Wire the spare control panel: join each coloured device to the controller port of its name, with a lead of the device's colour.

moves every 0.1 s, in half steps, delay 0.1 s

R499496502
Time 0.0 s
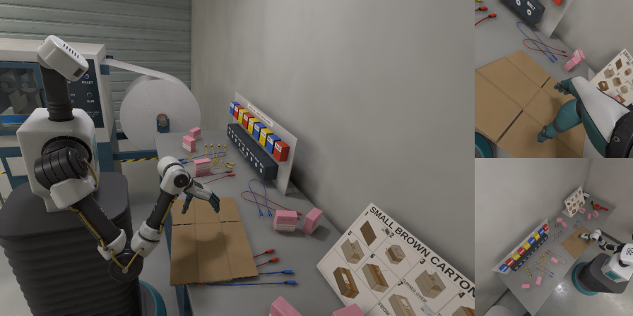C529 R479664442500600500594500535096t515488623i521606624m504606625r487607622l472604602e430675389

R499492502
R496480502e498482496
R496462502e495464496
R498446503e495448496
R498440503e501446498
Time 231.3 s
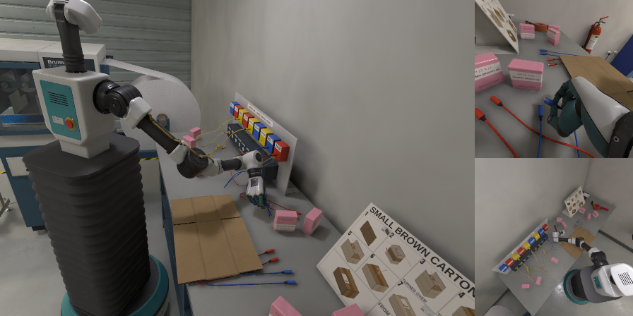C529 R548682479544588482476492403000t517537604i519557607m506544565r490541558l480538554e467630468

R535400550484470478500
R534396547484476478500
R529398543485480480500
R526392541484482482500
R524392537484484482500
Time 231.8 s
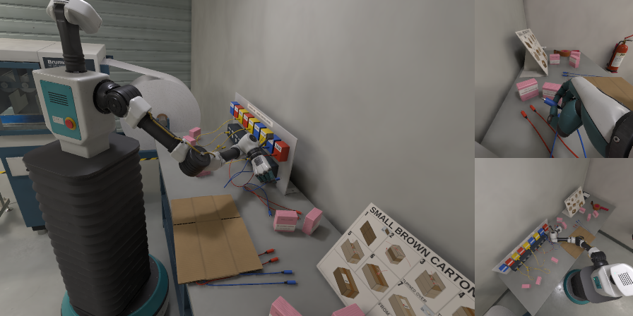C529 R558656491563576484499480402000t517537604i519557607m506544565r490541558l480538554e469627469

R524390531485488483500
R522388527485490486500
R517384524487492487500
R514384518487494487500
R510382513487496487500
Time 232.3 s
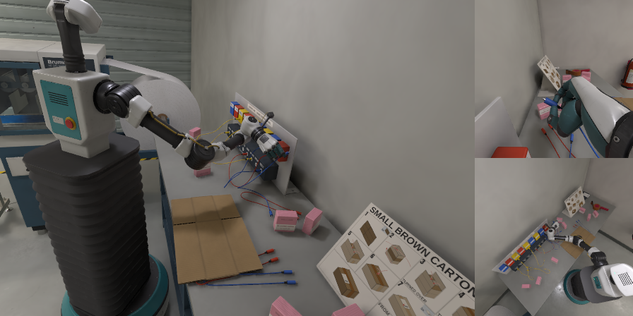C529 R564628499574565482506467406000t517537604i519557607m506544565r490541558l480538554e473622475

R507384508487498490500
R503380502489498491500
R498382499489500491500
R495382493489502491500
R490384490491502493500
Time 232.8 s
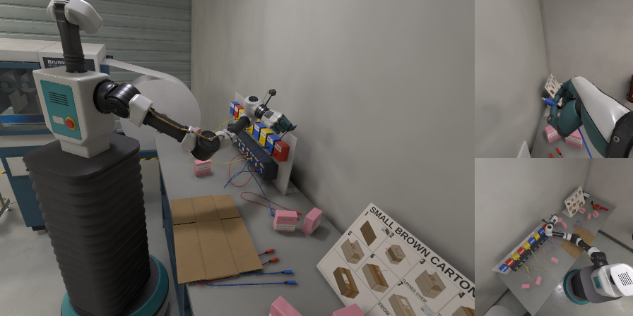C529 R567598501579556477504457410000t517537604i519557607m506544565r490541558l480538554e478614480

R485382486491502493500
R479382481492502494500
R476384479492502494500
R471386475492502494500
R467388474492504494500
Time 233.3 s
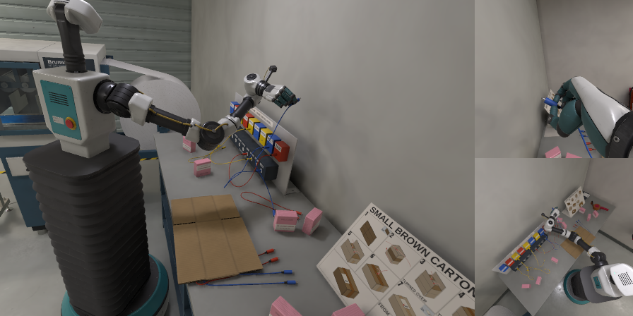C529 R563569497582550471500450413000t517537604i519557607m506544565r490541558l480538554e481605484

R461390472494504495500
R455392473494504495500
R451394475494504495500
R444396477494504495500
R438400479494504495500
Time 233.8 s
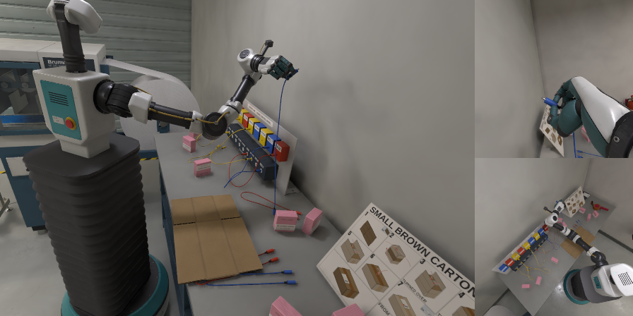C529 R554542489582545466496445416000t517537604i519557607m506544565r490541558l480538554e484597489

R428406484492504497500
R421414494492504497500
R414428506492504497500
R412446518494504498500
R423464524496504499500
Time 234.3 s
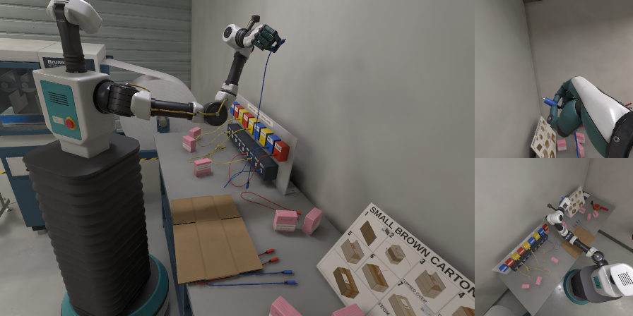C529 R536520486582541461491441420000t517537604i519557607m506544565r490541558l480538554e482589503

R437476522497504498500
R462486513
hold
hold
hold
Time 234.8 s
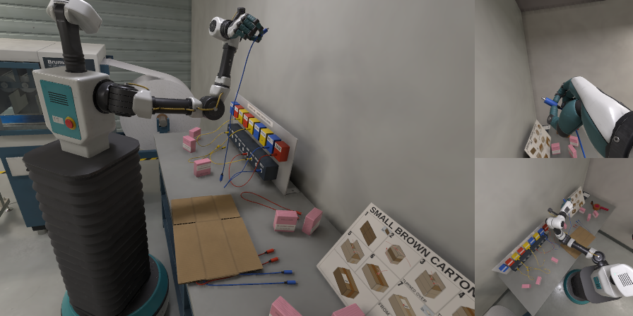C529 R523514491582539458489439422000t517537604i519557607m506544565r490541558l480538554e479587514

hold
hold
hold
R493494499
hold
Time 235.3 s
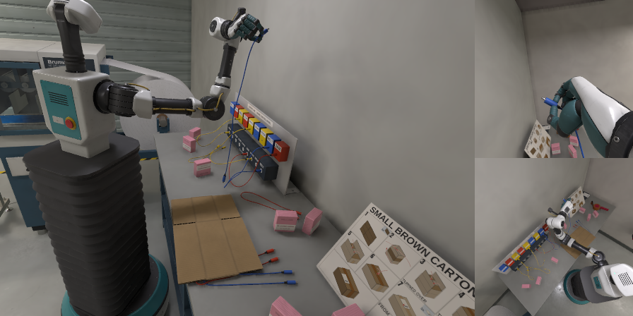C529 R523514491582539458489439422000t517537604i519557607m506544565r490541558l480538554e479587514

hold
R496496499
hold
hold
hold
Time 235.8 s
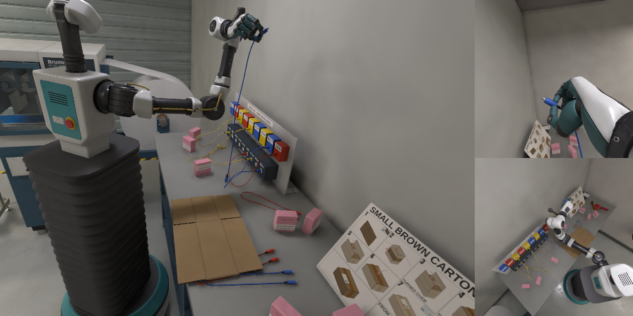C529 R523514491582539458489439422000t517537604i519557607m506544565r490541558l480538554e479587514

hold
hold
hold
hold
hold
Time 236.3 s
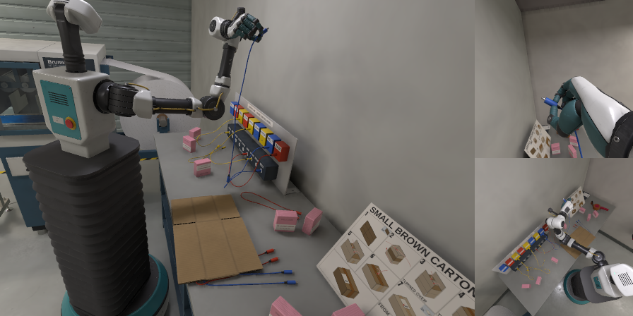C529 R523514491582539458489439421000t517537604i519557607m506544565r490541558l480538554e479587514

hold
hold
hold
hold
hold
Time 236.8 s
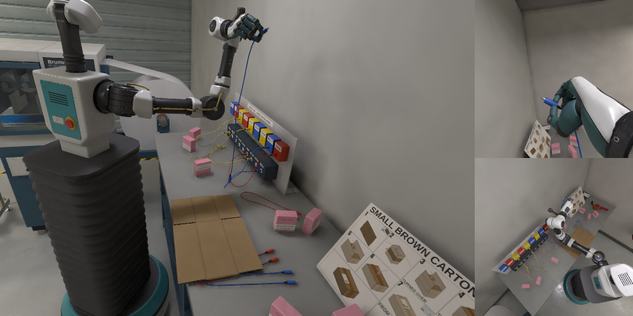C529 R523514491582539458489439421000t517537604i519557607m506544565r490541558l480538554e479587514

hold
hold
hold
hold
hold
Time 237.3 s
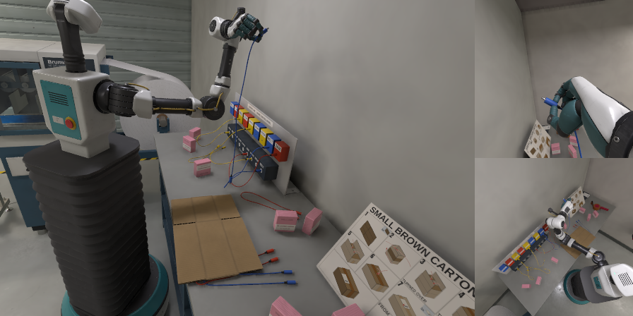C529 R523514491582539458489439422000t517537604i519557607m506544565r490541558l480538554e479587514

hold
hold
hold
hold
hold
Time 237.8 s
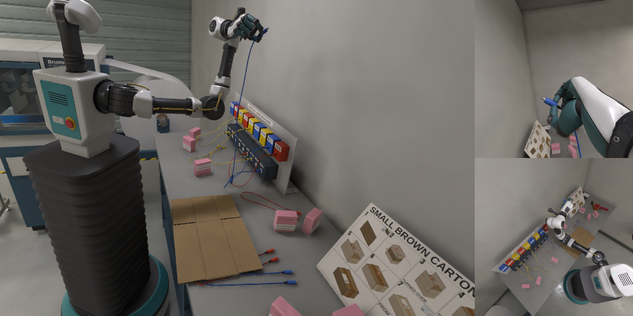C529 R523514491582539458489439422000t517537604i519557607m506544565r490541558l480538554e479587514

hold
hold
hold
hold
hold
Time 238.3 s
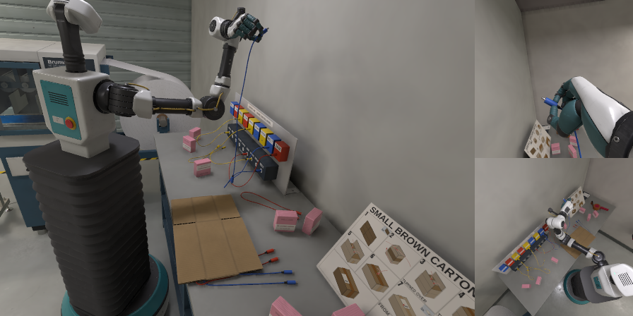C529 R523514491582539458489439422000t517537604i519557607m506544565r490541558l480538554e479587514

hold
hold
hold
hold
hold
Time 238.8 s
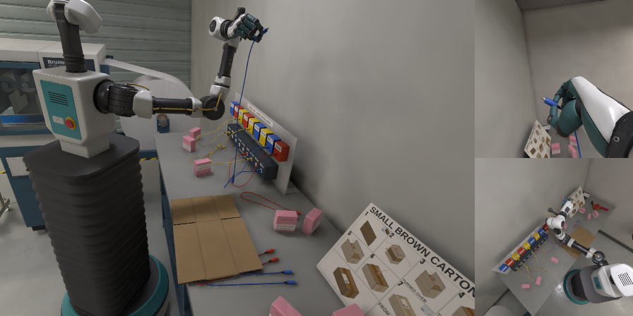C529 R523514491582539458489439422000t517537604i519557607m506544565r490541558l480538554e479587514

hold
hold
R472494516497502500500
R446494534
R420492554497502500500
R405494563497504500500
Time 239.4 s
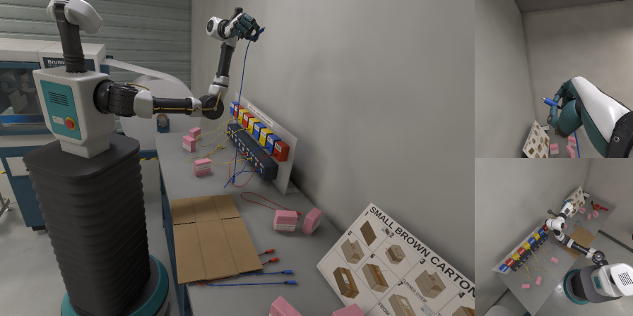C529 R518514493581539457488438422000t517537604i519557607m506544565r490541558l480538554e476588518

R399498568496504499500
R400504569496504499500
R403508572496504502500
R405512576496504502500
R406514578496504502500
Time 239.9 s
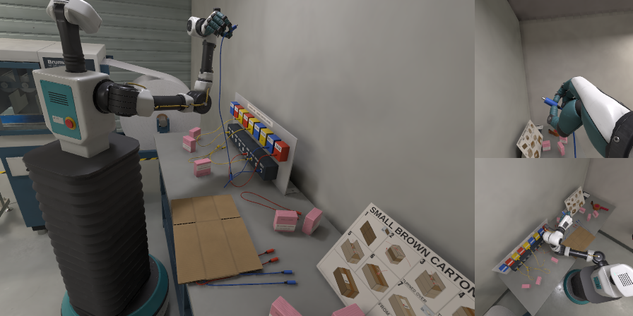C529 R494515511580538453486436425000t517537604i519557607m506544565r490541558l480538554e460590539

R408516578496504502500
R412516573496502502500
R420516567496502502500
R432512554496502502500
R445508541
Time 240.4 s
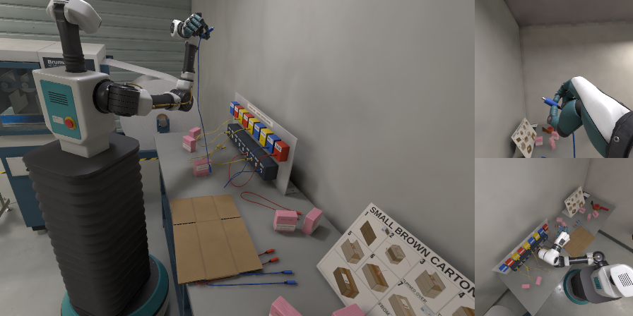C529 R472519530578537450486433427000t517537604i519557607m506544565r490541558l480538554e438595553

R467502523
R487500507498500499500
hold
R498498496500500500500
hold
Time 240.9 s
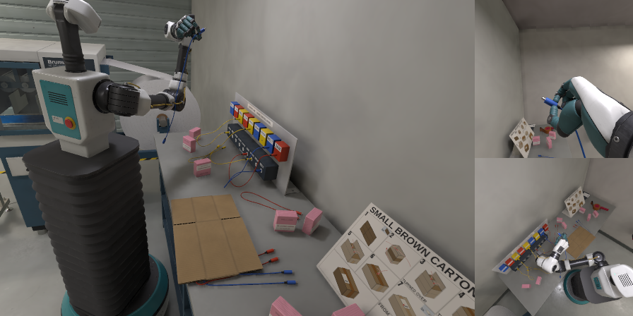C529 R465521535578537449485431429000t517537604i519557607m506544565r490541558l480538554e430596556

B501501500
B505505497
R494496501 B513512493
B522521488
B530528483
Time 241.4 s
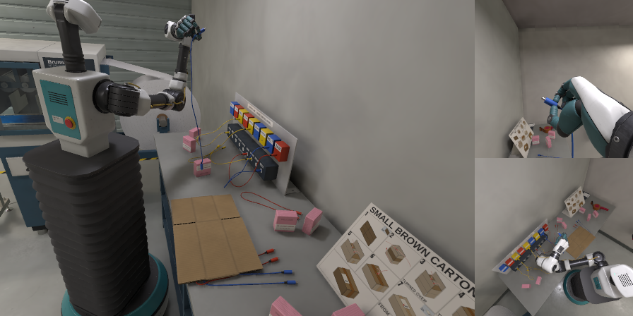C529 R464520536577537448485432428000t517537604i519557607m506544565r490541558l480538554e429596558

B536534480
B540538478
B543541476
B544541475
B544541476
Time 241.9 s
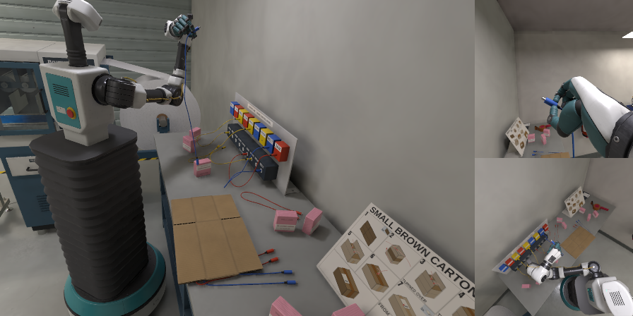C529 R456520554573537443480431430000t517537604i519557607m506544565r490541558l480538554e424596577

B540538478
B534533481
B529527483
B521520488
B513512492
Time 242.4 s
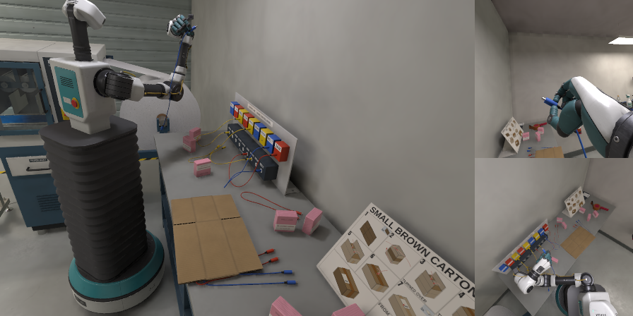C529 R450520573568537437474431432000t517537604i519557607m506544565r490541558l480538554e420596597

hold
hold
hold
hold
hold
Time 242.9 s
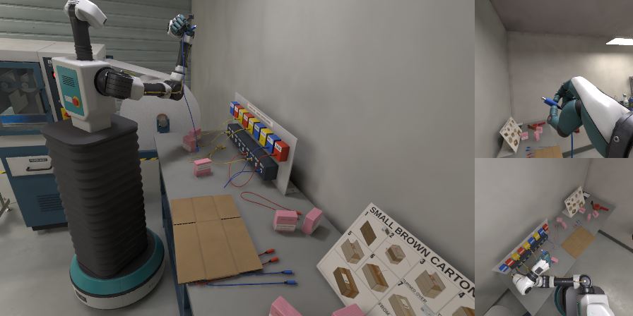C529 R450520573568537436473432432000t517537604i519557607m506544565r490541558l480538554e420596600

hold
hold
hold
hold
hold
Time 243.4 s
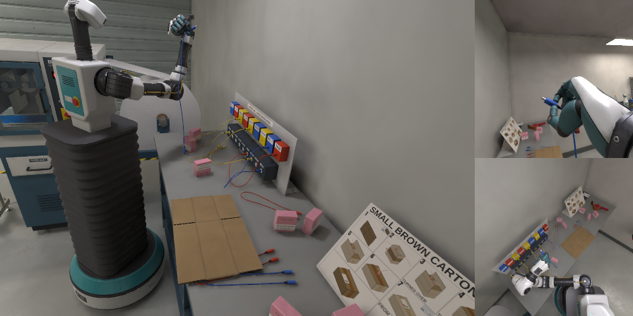C529 R449520575568537436473431432000t517537604i519557607m506544565r490541558l480538554e419596601

hold
hold
R488520516497498500500
R481546531496496499500
R475574541494492501500
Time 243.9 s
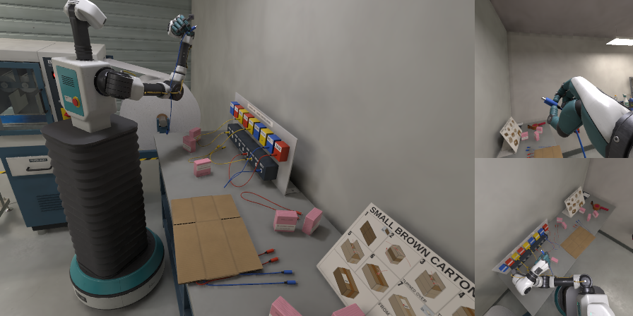C529 R449522575568537436474431432000t517537604i519557607m506544565r490541558l480538554e418597601

R475590541492490501500
R483604528489488501500
R497608508490486500500
R512606479490482500500
R525600456492482501500
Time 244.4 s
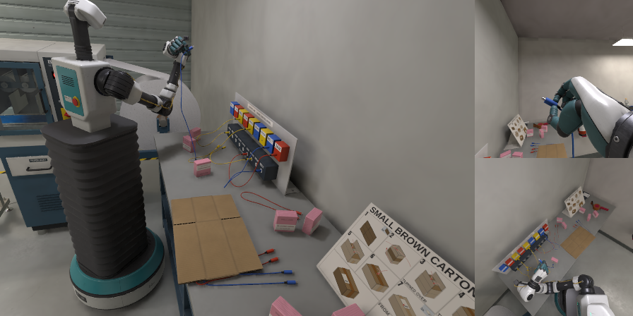C529 R446546583574532440480426436000t517537604i519557607m506544565r490541558l480538554e404621596

R532592439490480500500
R537586433490480500500
R539582431493480499500
R539580434493480499500
R542584436492480501500
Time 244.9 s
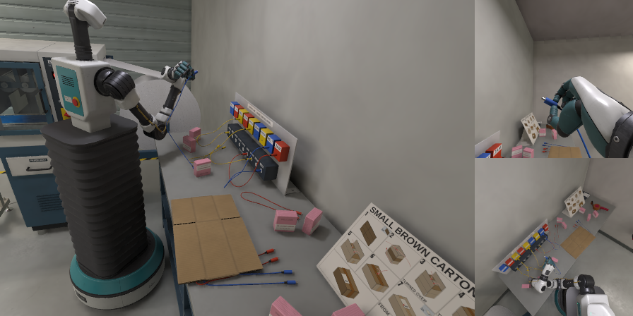C529 R455570569584527452491421440000t517537604i519557607m506544565r490541558l480538554e402646571

R544586438493480502500
R547588443495482503500
R551586451495482503500
R555588459495482506500
R559590467497482508500
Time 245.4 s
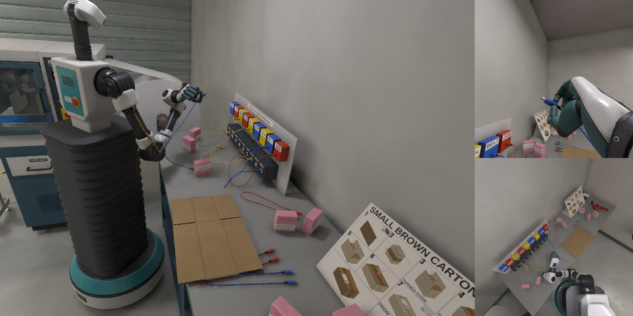C529 R468592555591525466502417444000t517537604i519557607m506544565r490541558l480538554e410654527

R562592473498486509500
R565590475501488508500
R568586477504492511500
R571582477507494513500
R576580478512498517500
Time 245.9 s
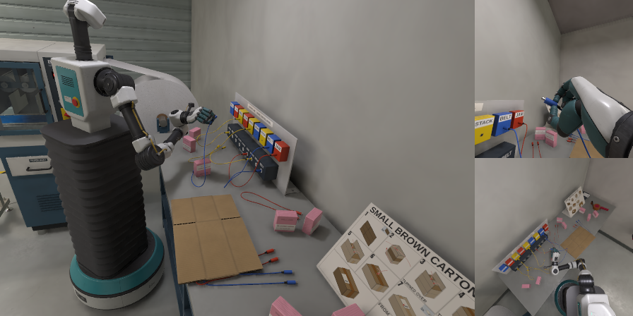C529 R485616547593531479515417446000t517537604i519557607m506544565r490541558l480538554e418643497

R577578479517500521500
R575578488525506527500
R571582497530510533500
R563588507533514536500
R557594514534516534500
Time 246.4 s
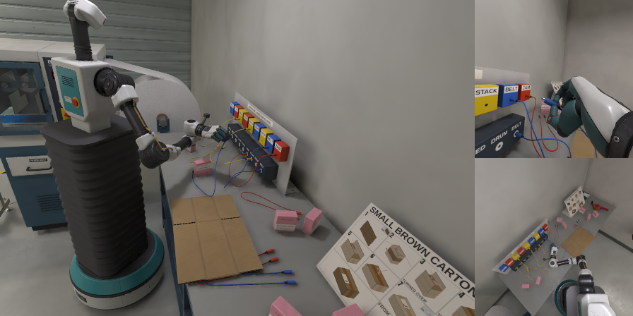C529 R504639542584552484529432432000t517537604i519557607m506544565r490541558l480538554e424638495

R554592525533516533500
R558590533531516532500
R560586540531516535500
R559582541531516535500
R554568532530516533500
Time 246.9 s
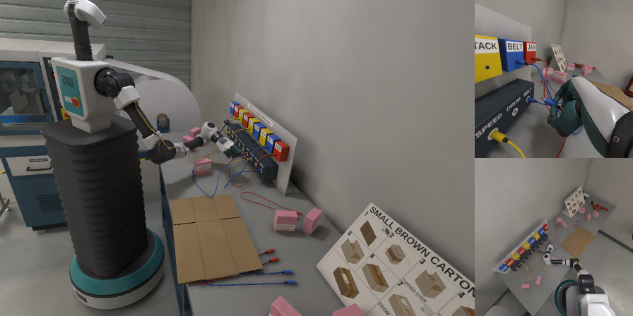C529 R519664548563577492533464413000t517537604i519557607m506544565r490541558l480538554e427644515

R548554520527514531500
R538534507523512526500
R527520498516508518500
R512506497508504509500
R501498498503502502500
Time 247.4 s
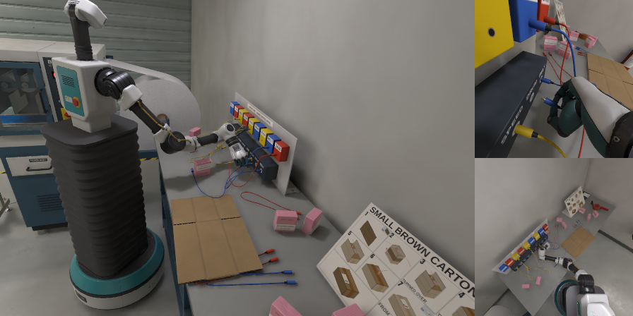C529 R530678553542591504528491404000t517537604i519557607m506544565r490541558l480538554e435639530

hold
hold
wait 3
R500498500
R501498498
hold
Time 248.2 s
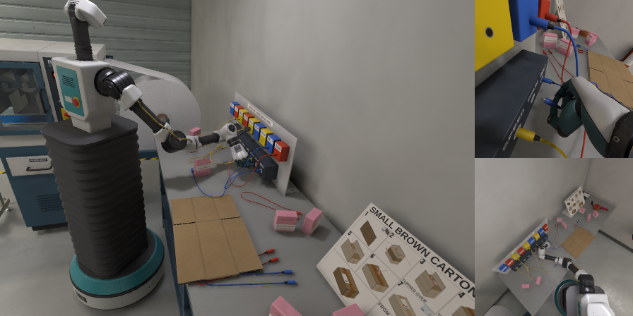C529 R530678553541591505527493404000t517537604i519557607m506544565r490541558l480538554e436638531

hold
hold
R500496503503496502500
R505498504506490505500
R506500505508488506500
R506500505508490506500
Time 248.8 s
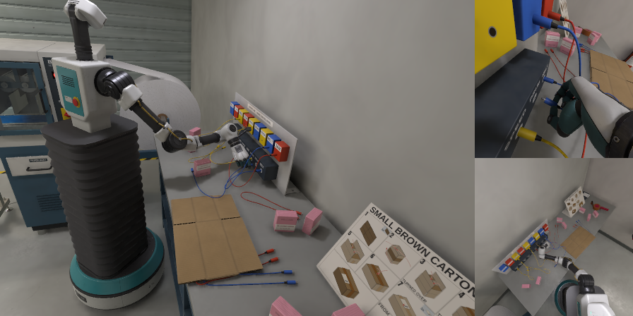C529 R531679553539592508530495405000t517537604i519557607m506544565r490541558l480538554e437638530

R506498505506494505500
R509496505
R508496503
R508496503
R506492505
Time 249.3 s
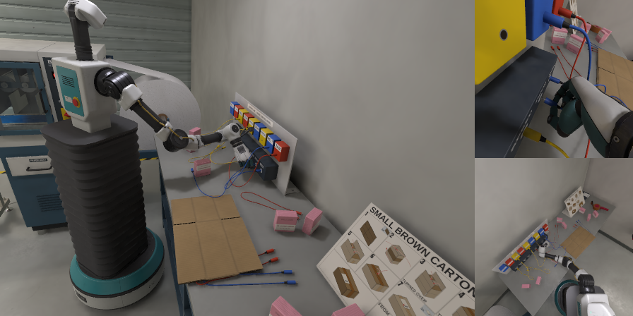C529 R534679554535593513534500406000t517537604i519557607m506544565r490541558l480538554e438636530

R506488505
R507486508
R510488510
R514490511
R514490511
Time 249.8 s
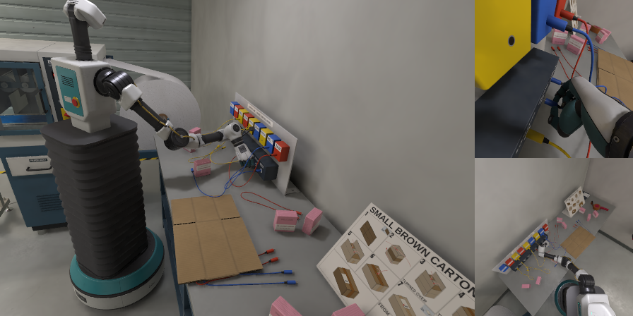C529 R535679555535593513534500406000t516537604i519557607m506544565r490541558l480538554e439635532

R516490512
R514492511
R511492511
hold
hold
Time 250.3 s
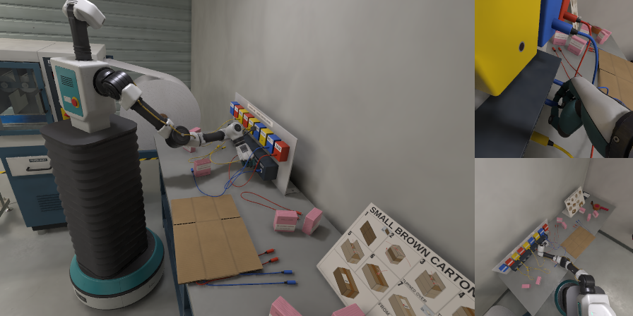C529 R537678555535593513534500406000t515537604i518558607m506544565r490541558l480538554e440634535

R504492508
R498494506
R495494503
R493494502500498500500
hold
